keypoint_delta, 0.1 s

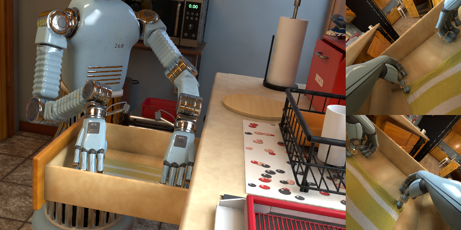R -154 558 1044, 6 98 17, 6 17 -98, 40, tips 16 61 127, 24 117 128, 7 118 128, -11 118 122, -28 120 106. L 54 559 1013, 3 99 17, 15 -17 97, 40, tips 16 -61 127, 25 -118 128, 6 -117 127, -11 -118 122, -27 -120 107. Camera 1302, 4 32 95, 99 -11 0

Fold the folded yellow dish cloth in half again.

R500498501500500500502499500i501501500m500500500r500500500l500501500 L500497502499501496501500505t500500500i500500500m500500500r500500500l500500500
